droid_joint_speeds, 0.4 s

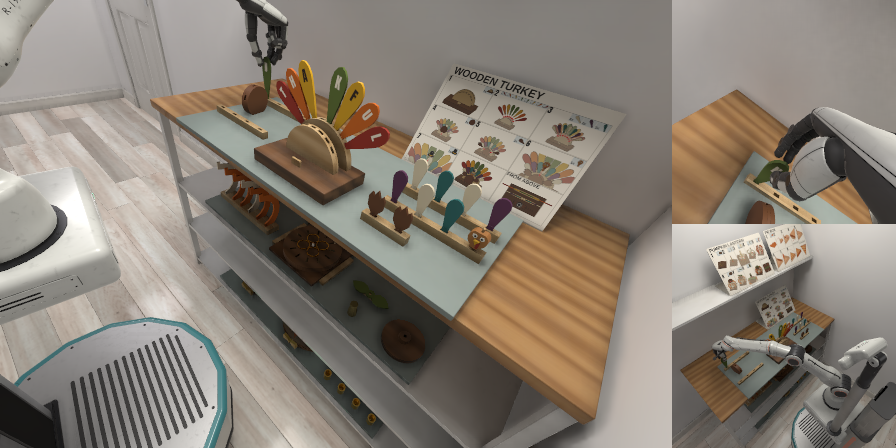R joints -36 49 49 -36 54 21, 774 462 1027, 5 1 -100, 98 18 5, 24, tips 22 44 177, 33 89 178, 9 89 178, -14 57 94, -31 56 85. Torso joints 514. Base. Camera 219 -557 1297, 54 54 -65, 77 -62 12

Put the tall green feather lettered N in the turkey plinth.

[0.00, 0.01, 0.06, 0.00, -0.08, 0.06, 0.82, 0.000, 0.000, 0.000, 0.000, 0.000, 0.000, 0.000, 0.000, 0.000, 0.000, 0.000, 0.000, 0.000, 0.000, 0.000, 0.000, 0.000, 0.000, 0.000]
